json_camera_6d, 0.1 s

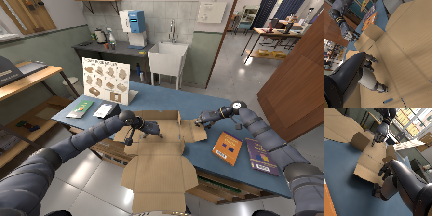R 238 117 662, -20 66 72, -97 -21 -8, 14, tips 17 25 107, 17 65 108, 6 43 74, -10 40 66, -21 39 59. L -51 170 636, 1 58 81, -100 0 1, 58, tips 15 4 124, 15 -95 126, 6 -44 74, -9 -41 66, -21 -39 59. Base. Head 0 46. Camera 590, 0 -70 -72
{"right": {"position": [0.238, 0.117, 0.662], "rotation": [-0.100, 0.718, -0.689, -0.975, -0.211, -0.077], "gripper": 0.014, "thumb": [0.017, 0.025, 0.107], "index": [0.017, 0.065, 0.108], "middle": [0.006, 0.043, 0.074], "ring": [-0.010, 0.040, 0.066], "little": [-0.021, 0.039, 0.059]}, "left": {"position": [-0.051, 0.170, 0.636], "rotation": [-0.003, 0.814, -0.581, -1.000, 0.003, 0.009], "gripper": 0.058, "thumb": [0.015, 0.004, 0.124], "index": [0.015, -0.095, 0.126], "middle": [0.006, -0.044, 0.074], "ring": [-0.009, -0.041, 0.066], "little": [-0.021, -0.039, 0.059]}, "base": [0.000, 0.000, 0.000], "head": [-0.001, 0.800]}

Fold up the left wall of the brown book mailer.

{"right": {"position": [0.213, 0.105, 0.653], "rotation": [-0.096, 0.714, -0.694, -0.973, -0.213, -0.085], "gripper": 0.004, "thumb": [0.018, 0.035, 0.103], "index": [0.017, 0.065, 0.108], "middle": [0.006, 0.043, 0.074], "ring": [-0.010, 0.040, 0.066], "little": [-0.021, 0.039, 0.060]}, "left": {"position": [-0.053, 0.181, 0.646], "rotation": [-0.005, 0.807, -0.591, -1.000, 0.000, 0.009], "gripper": 0.043, "thumb": [0.018, -0.012, 0.126], "index": [0.016, -0.089, 0.126], "middle": [0.006, -0.044, 0.074], "ring": [-0.010, -0.041, 0.066], "little": [-0.021, -0.039, 0.059]}, "base": [0.000, 0.000, 0.000], "head": [-0.002, 0.800]}
